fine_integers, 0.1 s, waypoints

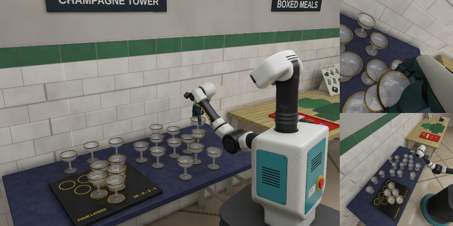R 674 -369 251, 0 0 -100, 83 -55 0, 79, tips 14 0 126, 22 94 126, 4 95 125, -13 92 122, -28 93 107. Base. Camera -295 816 825, 67 -67 -33, -71 -71 0
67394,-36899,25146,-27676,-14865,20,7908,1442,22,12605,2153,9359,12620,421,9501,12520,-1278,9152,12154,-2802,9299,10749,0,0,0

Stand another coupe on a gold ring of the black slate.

67198,-37051,25194,-27646,-14956,-24,6471,1473,3349,12573,2063,7560,12676,395,8327,12453,-1240,8734,12176,-2802,9303,10747,442,549,141
